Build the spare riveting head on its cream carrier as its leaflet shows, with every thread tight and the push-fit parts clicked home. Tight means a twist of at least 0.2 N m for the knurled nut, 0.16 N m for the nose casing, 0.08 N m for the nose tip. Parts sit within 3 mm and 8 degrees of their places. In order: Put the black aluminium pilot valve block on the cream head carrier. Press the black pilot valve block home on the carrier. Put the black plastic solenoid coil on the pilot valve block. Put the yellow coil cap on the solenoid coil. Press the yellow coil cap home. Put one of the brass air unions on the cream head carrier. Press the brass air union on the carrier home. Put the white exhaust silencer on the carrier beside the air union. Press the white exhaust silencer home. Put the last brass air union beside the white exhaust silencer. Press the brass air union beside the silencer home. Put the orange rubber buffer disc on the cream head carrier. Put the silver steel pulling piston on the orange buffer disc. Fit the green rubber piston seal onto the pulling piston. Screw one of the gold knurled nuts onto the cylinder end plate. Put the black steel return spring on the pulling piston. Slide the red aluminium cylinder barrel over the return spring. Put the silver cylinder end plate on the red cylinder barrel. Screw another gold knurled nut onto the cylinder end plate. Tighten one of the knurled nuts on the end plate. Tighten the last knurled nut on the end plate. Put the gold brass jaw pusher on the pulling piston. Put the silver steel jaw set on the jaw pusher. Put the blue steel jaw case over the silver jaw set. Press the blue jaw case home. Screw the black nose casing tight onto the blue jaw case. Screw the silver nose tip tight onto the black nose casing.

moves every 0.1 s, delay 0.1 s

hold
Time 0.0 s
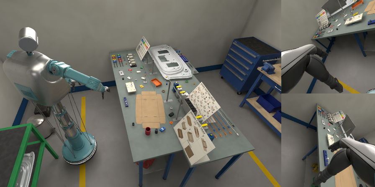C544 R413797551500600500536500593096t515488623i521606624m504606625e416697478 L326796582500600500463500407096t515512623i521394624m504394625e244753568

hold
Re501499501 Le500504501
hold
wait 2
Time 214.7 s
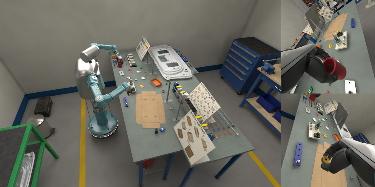C544 R475808570499600500541501591018t515529624i524563625m507562625e413766503 L433810732501600499420501560051t515487624i524422626m506421625e345763764

B500523500
B500516500
B500509500
Lt500484498m500507499
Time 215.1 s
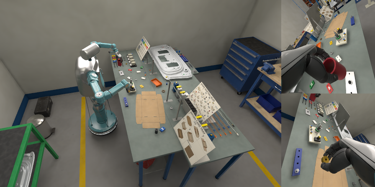C544 R473808579499600500541501591018t515529624i524563625m507562625e411766511 L431810741501600499420501560051t515487624i524422626m506421625e343763771

hold
hold
hold
hold
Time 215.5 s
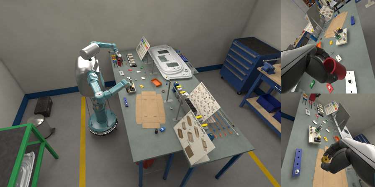C544 R473808578499600500541500591018t515529624i524563625m507562625e411766511 L431809741501600499420501560051t514487624i524422626m506420626e343763771

L503499495500498500500
L507498487500496500500
L514498476500494500500
L519497467500491500500t501485498m500506498
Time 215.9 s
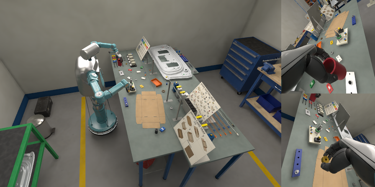C544 R473808579499600500541500591018t515529624i524563625m507562625e411766511 L433809737501600499418501557051t514487624i524422626m506420626e346763771

L524496459500488500500
L528496453500486500500
L530496450500485500500t501484498m500507499
L529496449500485499500t502483498e555500488
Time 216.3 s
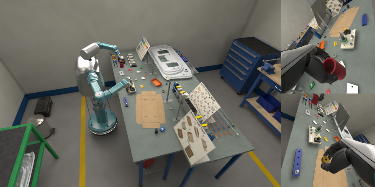C544 R473808579499600500541501591018t515529624i524563625m507562625e411766511 L443808720500600500409500542051t514487624i524422626m506420625e364765770

L529496449499485499500i499510499m500508499e556498483
L529495450499485500500i499510498
L529495450499485500500
L529496450500485500500
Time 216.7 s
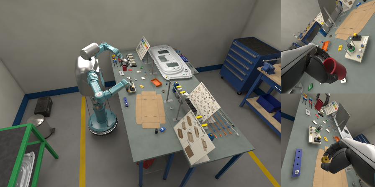C544 R473808579499600500541501591018t515529624i524563625m507562625e411766511 L456806699500600499402501522051t515487624i524422626m506421626e389765760

L529496450500485499500
L529496450500486499500e550495452
L527499454500487500500e541495454
L524503459500488500500e534498454
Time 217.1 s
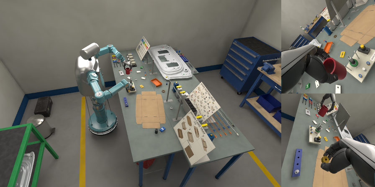C544 R473808579499600500541501591018t515529624i524563625m507562625e411766511 L468805678501600499400501501051t515487624i524422625m506421626e410763741

L518511469500491499500e522504466
L512519479500494499500
L506527490
L502532497
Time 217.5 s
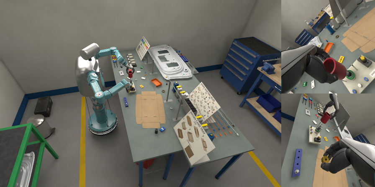C544 R473808579499600500541501591018t515529624i524563625m507562625e411766511 L475811666501600500401501489051t515487624i524422625m506421626e417767729

L500535500
L500534500
L500531500e498515499
L500526500e498511499
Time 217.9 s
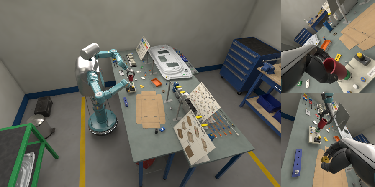C544 R473808579499600500541500591018t515529624i524563625m507562625e411766511 L475825665501600499401501489051t515487624i524422625m506421626e416775728

L500519500e499509498
L499512500e499506499
L500506500
hold
